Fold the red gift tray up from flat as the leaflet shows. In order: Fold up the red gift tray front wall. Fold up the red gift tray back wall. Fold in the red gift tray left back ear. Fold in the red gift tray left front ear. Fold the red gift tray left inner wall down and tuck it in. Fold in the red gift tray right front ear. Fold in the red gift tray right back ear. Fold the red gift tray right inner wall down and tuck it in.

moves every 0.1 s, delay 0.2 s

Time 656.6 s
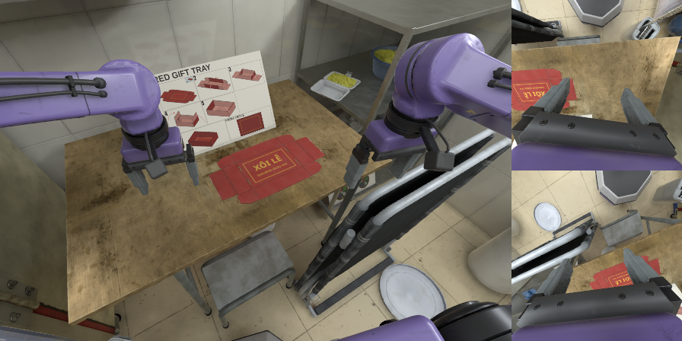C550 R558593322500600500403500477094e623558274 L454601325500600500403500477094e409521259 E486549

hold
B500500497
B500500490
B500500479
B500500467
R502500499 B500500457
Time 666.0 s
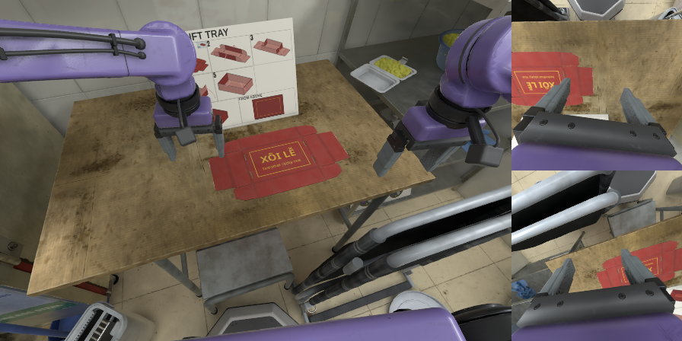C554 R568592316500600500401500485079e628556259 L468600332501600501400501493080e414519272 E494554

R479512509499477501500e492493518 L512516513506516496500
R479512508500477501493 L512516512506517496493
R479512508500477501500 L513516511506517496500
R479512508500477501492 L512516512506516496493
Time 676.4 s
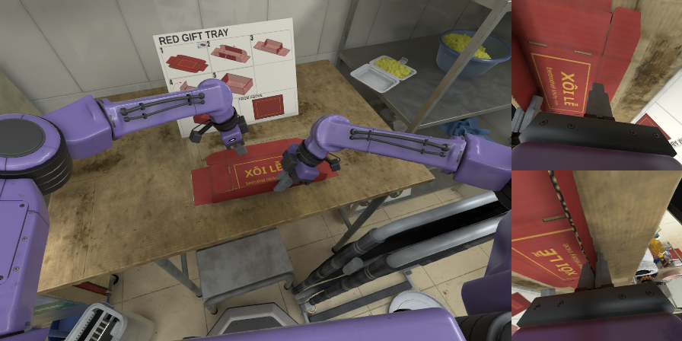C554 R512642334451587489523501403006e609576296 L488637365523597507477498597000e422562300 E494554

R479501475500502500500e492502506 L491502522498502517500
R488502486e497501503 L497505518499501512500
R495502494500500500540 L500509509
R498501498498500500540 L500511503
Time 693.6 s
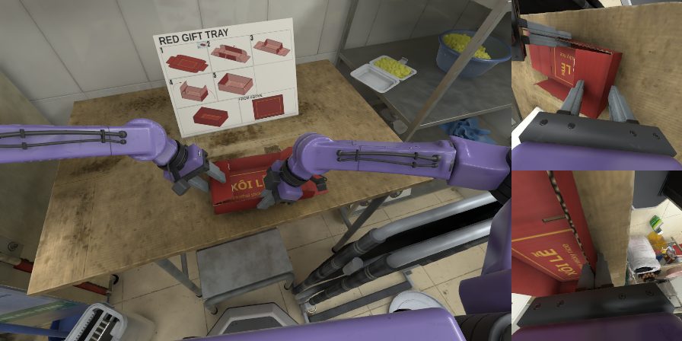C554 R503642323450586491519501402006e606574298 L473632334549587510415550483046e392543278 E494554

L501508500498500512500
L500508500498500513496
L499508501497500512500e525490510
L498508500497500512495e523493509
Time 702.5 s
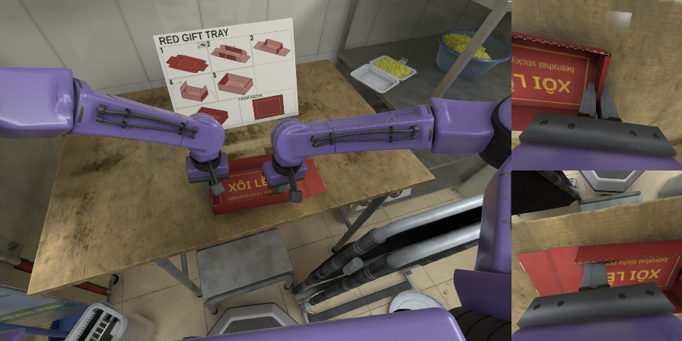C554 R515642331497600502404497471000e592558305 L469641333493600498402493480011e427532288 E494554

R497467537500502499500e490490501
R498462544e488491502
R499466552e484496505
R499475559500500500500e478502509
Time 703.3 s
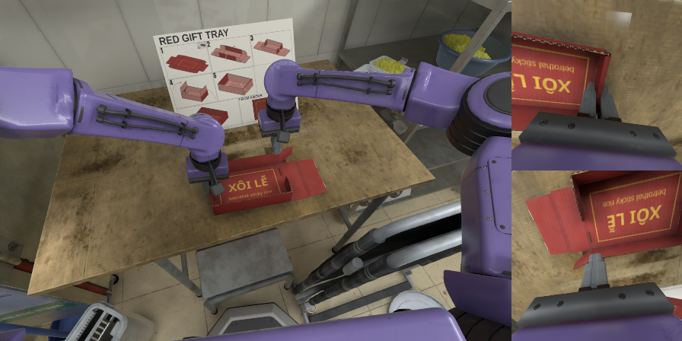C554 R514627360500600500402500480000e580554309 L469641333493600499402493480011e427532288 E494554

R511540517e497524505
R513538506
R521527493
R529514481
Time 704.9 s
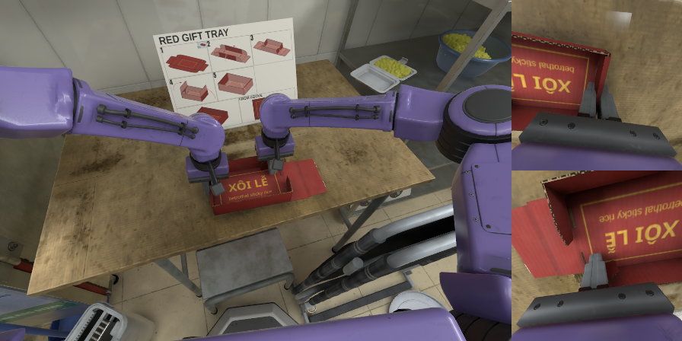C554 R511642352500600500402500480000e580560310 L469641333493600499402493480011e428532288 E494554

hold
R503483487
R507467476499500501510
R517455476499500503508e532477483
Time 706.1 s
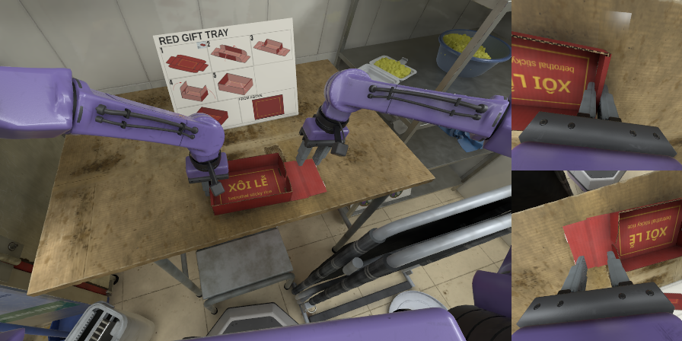C554 R537626347479598496404478481039e607558295 L469641333493600499402493480011e427532288 E494554

R554521511497500515500 L500501500500501500500
R539524508498501510500 L499501500501500496500
R521526504499501505500 L498501500502500491500
R504521501 L497501500503500485500
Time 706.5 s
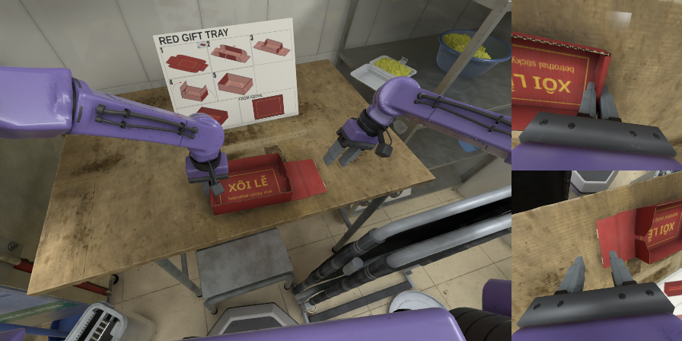C554 R556632350461592492410460482046e618567284 L469641333493600499402493480011e427532288 E494554

R493513499500500500500 L496501499503500482500
R478505496 L497501499503500486500
R467501493e493501510 L498501499501500493500
R467496493 L500501500499500503500
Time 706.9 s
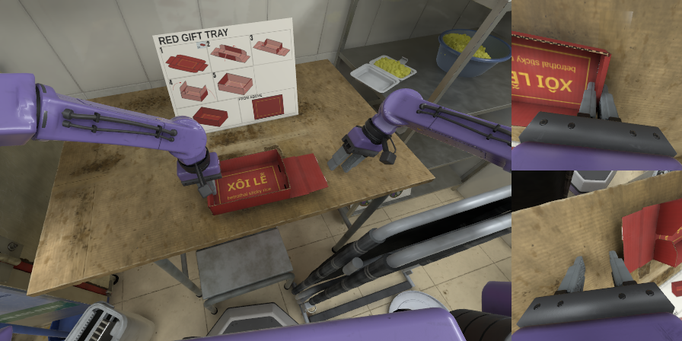C554 R558639351458590492411457483046e619569283 L468641333511599502402511481010e418533286 E494554

R474493494 L501501500498500509500
R475489495 L502501501497500513500
R472488494 L503501501497500514500
R467485493500500502500 L503501501497500512500e526500506
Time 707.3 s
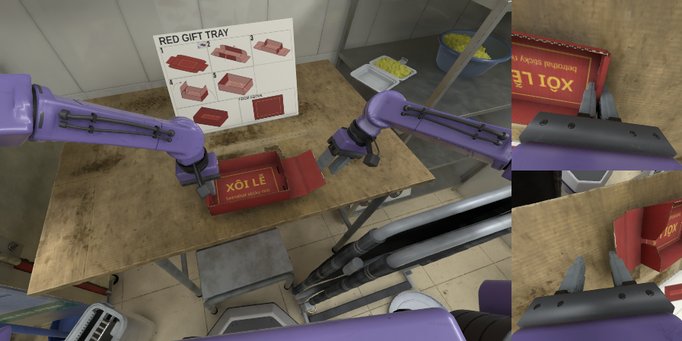C554 R548637349458591492411457483046e617569286 L468641333507600502402507481010e417533286 E494554

R464484493499500504500 L502501501498500509500
R462484493499500506500
R462487493498500507500 L502501500
R465494493499500506500
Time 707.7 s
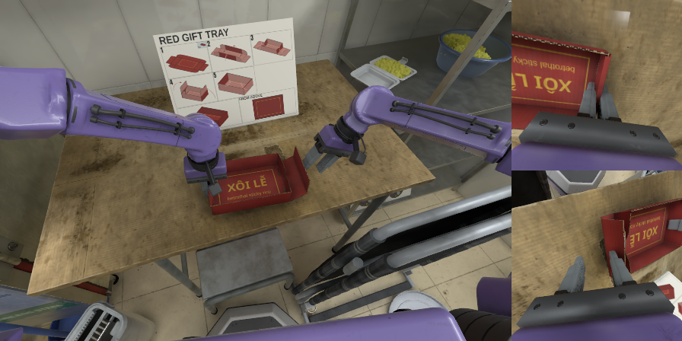C554 R537632346456589491412455483046e615567289 L468641333494600499402494481010e426532288 E494554

R468500493e490503511
R473504494
R477505495
R481505496
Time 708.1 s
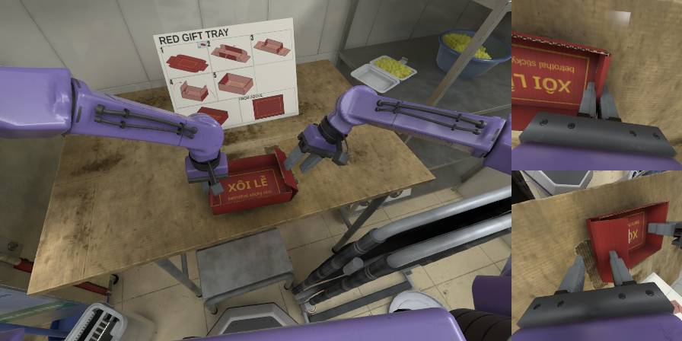C554 R524630344451586490415450483046e612566292 L468641333493600499402493480010e427532288 E494554

R484505497
R488504497
hold
hold
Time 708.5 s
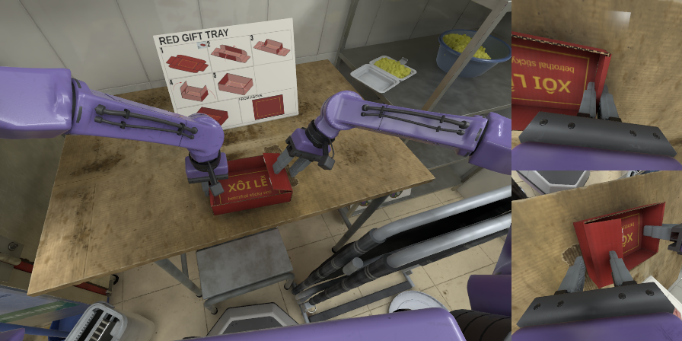C554 R518632343450586490415450483046e608566295 L468641333493600499402493480011e427532288 E494554

hold
R500501501500500499500
R500502501501500496500
R499504500501500492500
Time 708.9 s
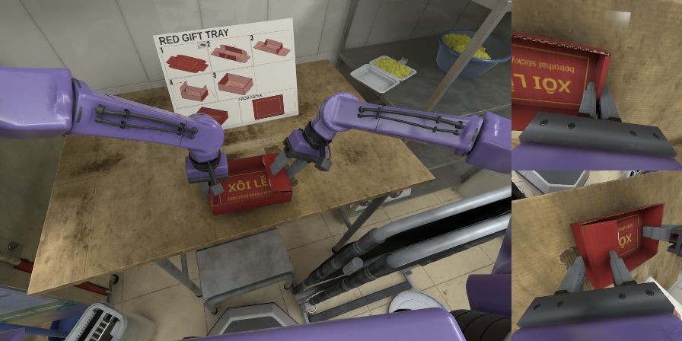C554 R517632342450586490415450483046e608566296 L468641333493600499402493480011e427532288 E494554

R499506500502500489500
R499508500502500487500
R500508500503500487496
R501508500503500488500
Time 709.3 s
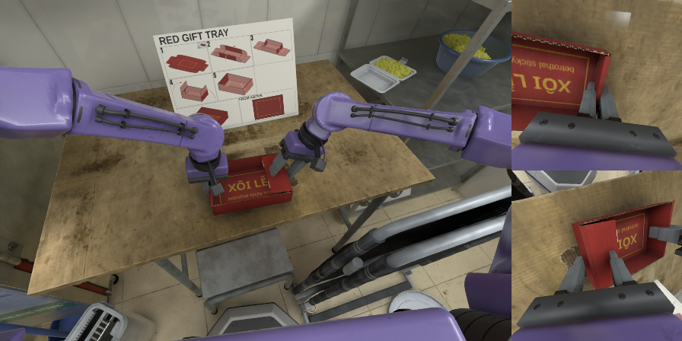C554 R516633342459591492411458483046e605564298 L468641333493600499402493480011e427532288 E494554

R502508501503500489496
R502508501502500490500e488496507
R502508501501500492500
R502508501501500493495
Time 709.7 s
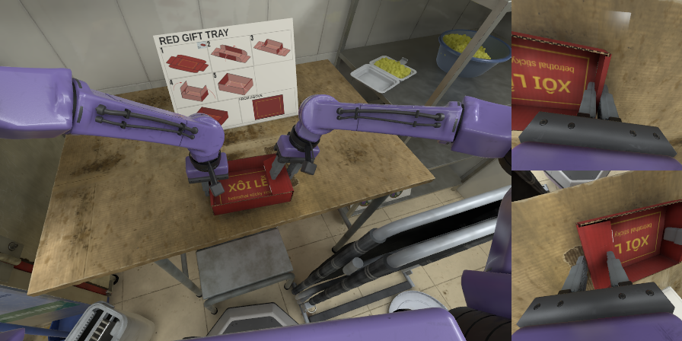C554 R517636342472596495406472481038e600560301 L469641333493600499402493480011e427532288 E494554

R503508501501500494500
R503508501501499495500
R503508501501500496495
R503508500501500495500
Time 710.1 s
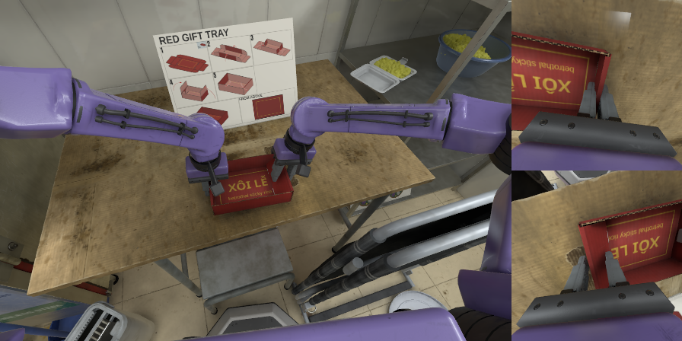C554 R517639343480598496404480481033e597559303 L469641333493600499402493480011e427532288 E494554

R503507500501500495493
R504505501501500494500
R504503501501500494478
R504502501501500493500
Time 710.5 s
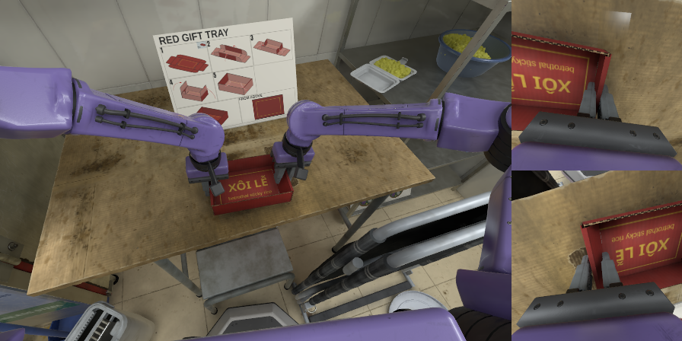C554 R518641343486599497403485481022e594558304 L469641333493600499402493480011e427532288 E494554

R504501501502500491500
R504502501503500487500
R506502502503500483500
R508502502504500480500e468487509
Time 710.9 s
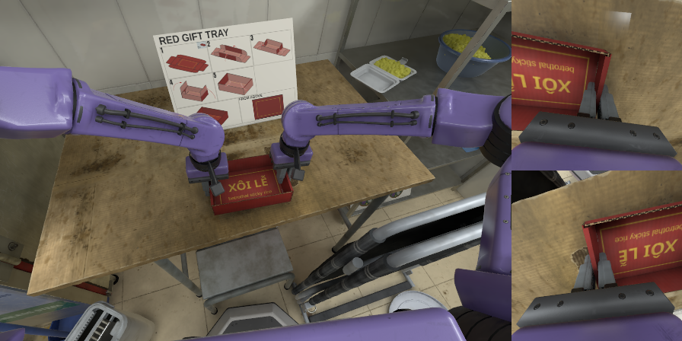C554 R519641343494600499402494481012e592556305 L469641333493600499402493480011e427532288 E494554

R508502502504500479500e467488508
R508502502504500481500e469491507
R507502502503500484500
R507502502503500487500
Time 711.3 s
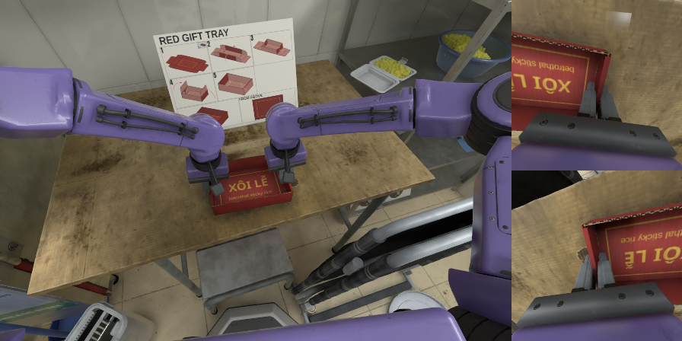C554 R521641343513599502403513481012e583552308 L469641333493600499402493480011e427532288 E494554

R505502502501500493512
R502501501500500501500
R498500500498500510500
R494498498497500517500
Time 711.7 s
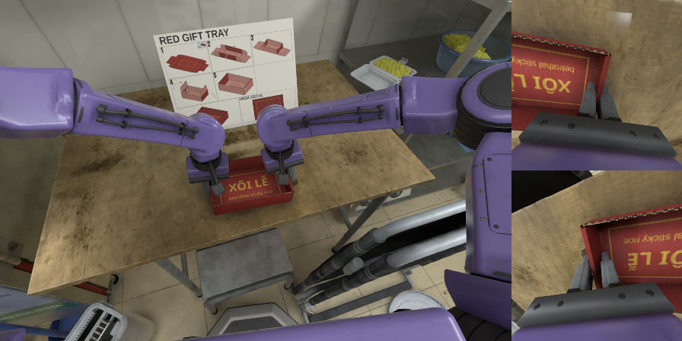C554 R522641344522598504404522481027e578550309 L469641333493600499402493480011e428532288 E494554

R493499498496500519500
R494500499496500519500e532517492
R495500500497500517494e527517493
R496499500498500512500e520513494
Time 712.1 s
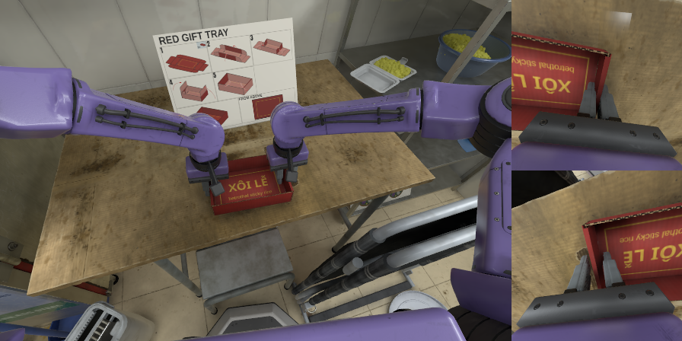C554 R520641343503600501402503481027e585553307 L469641333493600499402493480011e427532288 E494554

R497499500498500507500
R498500500499500503500
R499500500
hold
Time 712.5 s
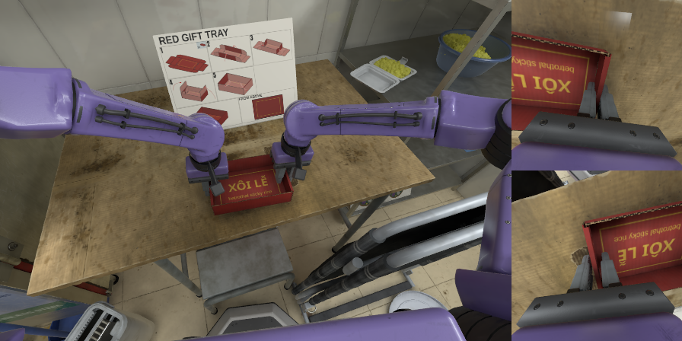C554 R519641343489599498403489480021e593557305 L469641333493600499402493480011e427532288 E494554

R500500500500500500480
hold
hold
hold
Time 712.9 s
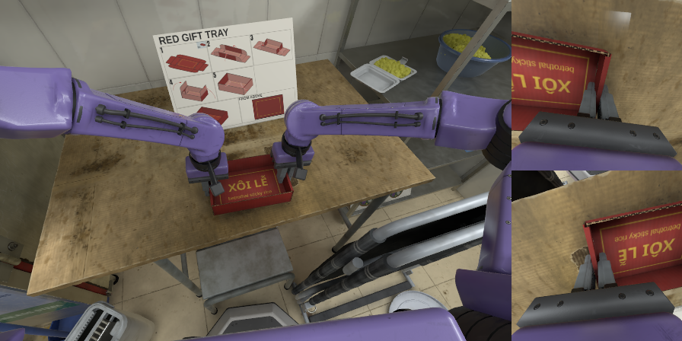C554 R519641343489599498403489480012e593558304 L469641333493600499402493480011e427532288 E494554

R500500500500500499500
R502500500501500494500
R503500501502500489500
R504501501503500487500
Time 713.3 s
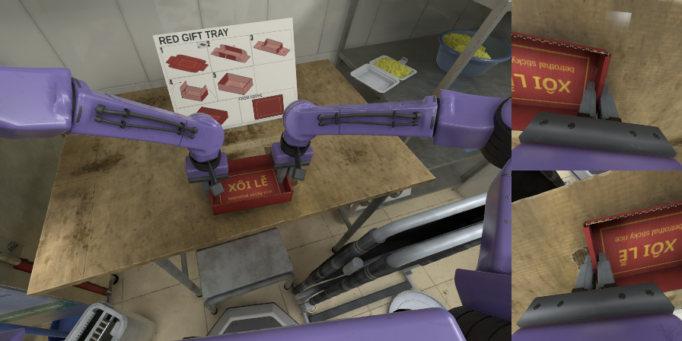C554 R519641343492600498402492480011e592557305 L469641333493600499402493480010e427532288 E494554

R504501501502500488500
hold
R502501501501500496500
hold
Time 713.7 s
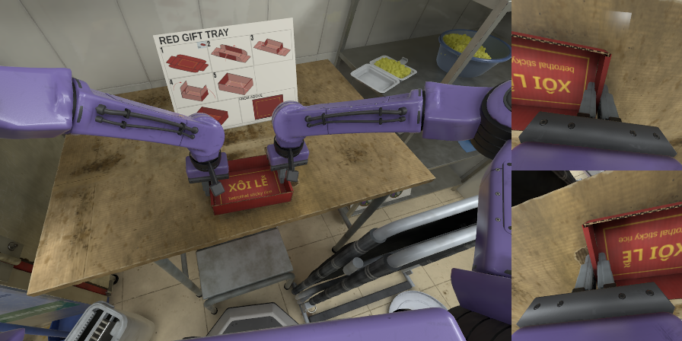C554 R520641343505600501402505481010e587554307 L469641333493600499402493480011e427532288 E494554

hold
R502500500500500499530 L499500500500500501530
R501497500500500499536 L500497500500500501536
R500481500500500502500e507494495 L500481500500500498500
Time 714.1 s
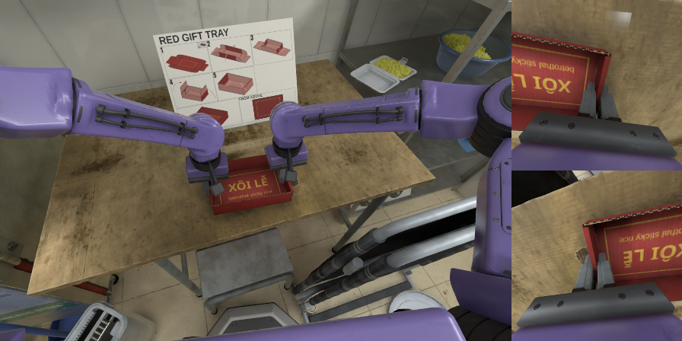C554 R520641343506600501402506481011e585553307 L469641333493600499402493480011e427532288 E494554

R500463499499500504508e514488490 L500462500501500495509
R505450497499500505500e521484485 L496450496501500494500
R512447495499500505508e524483481 L491447490501500495508
R521450493e527484478 L483451485
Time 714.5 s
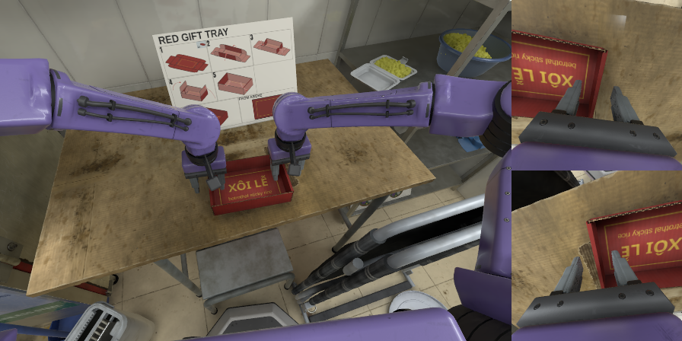C554 R521633343503600501402503481055e587551305 L468633332497600499402496480054e425529285 E494554

R528454491499500502508e529486475 L478454481500500499508
R532457490e529488474 L475456479
R532460490e527492475 L474460478
R523472493e518494482 L481472484
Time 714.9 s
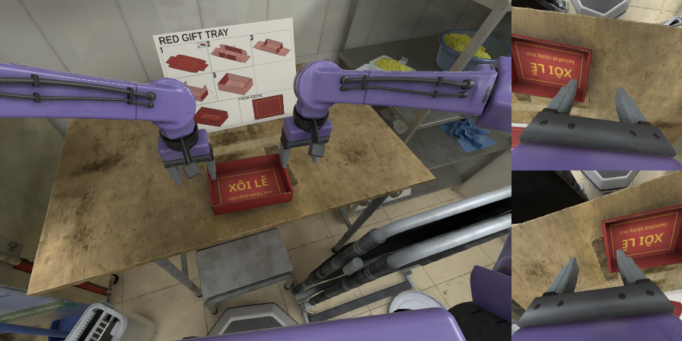C554 R528616341499600500402499481071e597545298 L463616327500600500402500480070e415521274 E494554

hold
hold
hold
hold
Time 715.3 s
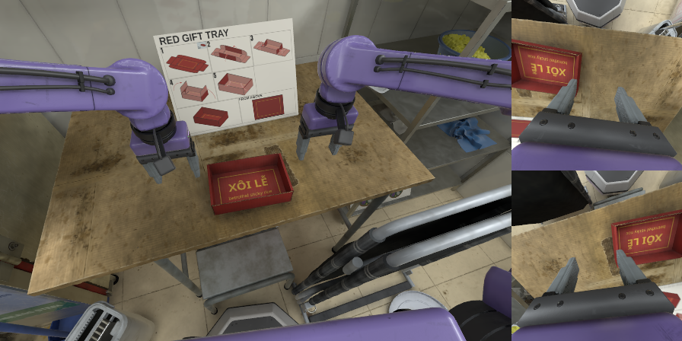C554 R535607339499600500402499481071e604543291 L457607323500600500402500480070e407518265 E494554

hold
hold
hold
R500500500
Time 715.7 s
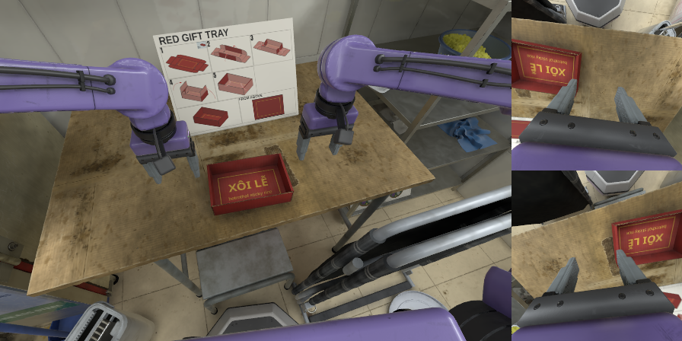C554 R535607338499600500402499481071e604543291 L457607323500600500402500480070e408518265 E494554

hold
hold
hold
hold
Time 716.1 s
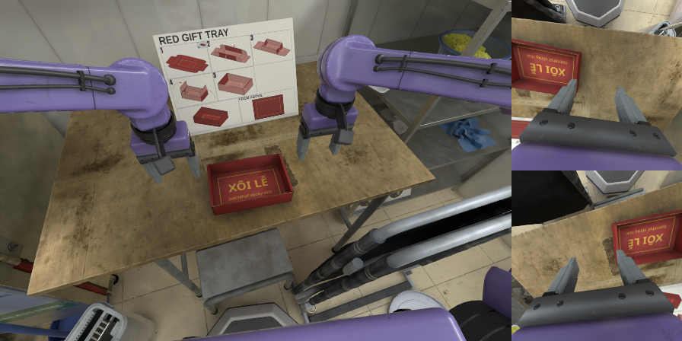C554 R535607338499600500402499481071e604543291 L457607323500600500402500480070e408517264 E494554

hold
hold
hold
hold
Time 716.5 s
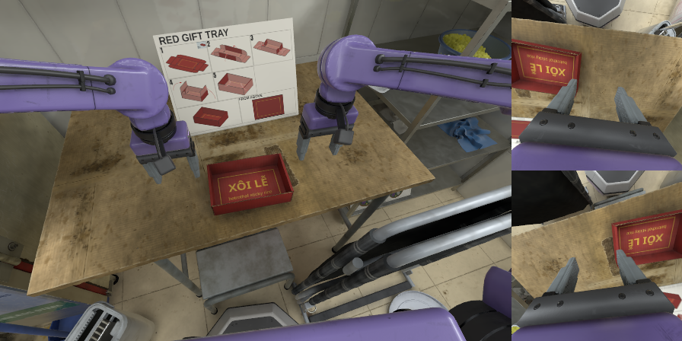C554 R535607338499600500402499481071e604543291 L457607323500600500402500480070e408517264 E494554

hold
hold
hold
hold
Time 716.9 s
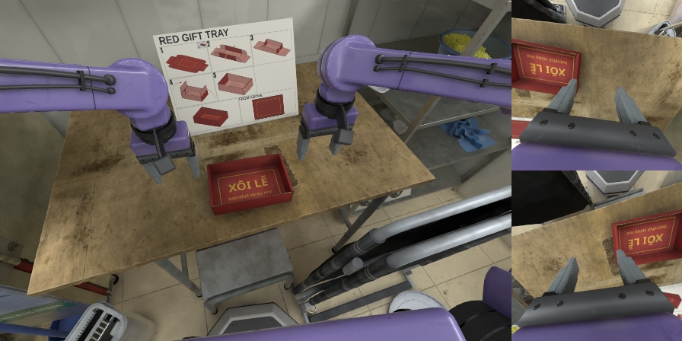C554 R535607338499600500402499481071e604543291 L457607323500600500402500480070e408517264 E494554

done
